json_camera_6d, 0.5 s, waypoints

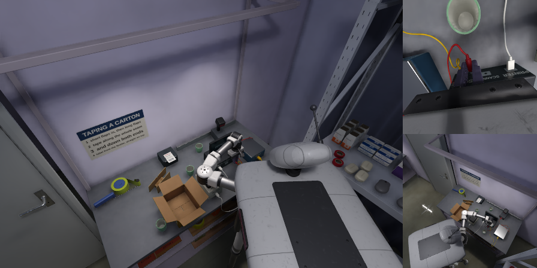R 245 198 1516, 6 79 61, -82 39 -42, 11. Base. Camera 1253, -1 -74 -68
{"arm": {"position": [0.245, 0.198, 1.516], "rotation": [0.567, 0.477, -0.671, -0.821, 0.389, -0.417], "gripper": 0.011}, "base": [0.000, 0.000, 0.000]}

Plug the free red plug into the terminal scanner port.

{"arm": {"position": [0.202, 0.227, 1.539], "rotation": [0.560, 0.481, -0.675, -0.826, 0.384, -0.412], "gripper": 0.000}, "base": [0.000, 0.000, 0.000]}
